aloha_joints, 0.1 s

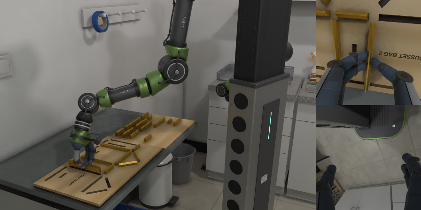R joints 0 -28 84 0 -112 0, 71 -220 805, -28 0 -96, 96 0 -28, 126, tips 0 -75 146, 12 74 147, -12 74 147. L joints 60 1 76 -30 -58 -118, 251 586 850, 4 -11 -99, -34 93 -11, 4, tips 0 12 144, 12 -9 145, -12 -9 146. Torso joints 827. Base. Camera -803 1182 1484, 70 -64 -32, -68 -73 -1
[1.049, 0.023, 1.318, -0.523, -1.004, -2.060, 0.03, 0.000, 0.012, 0.144, 0.012, -0.009, 0.145, -0.012, -0.009, 0.146, 0.000, -0.490, 1.473, -0.001, -1.963, 0.002, 1.00, 0.000, -0.075, 0.146, 0.012, 0.074, 0.147, -0.012, 0.074, 0.147, 0.827, 0.000, 0.000, 0.000]

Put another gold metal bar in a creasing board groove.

[1.052, 0.036, 1.278, -0.524, -0.979, -2.052, 0.00, 0.000, -0.012, 0.131, 0.012, 0.013, 0.133, -0.012, 0.013, 0.134, 0.001, -0.490, 1.472, -0.001, -1.963, 0.001, 1.00, 0.000, -0.075, 0.146, 0.012, 0.074, 0.147, -0.012, 0.074, 0.147, 0.827, 0.000, 0.000, 0.000]
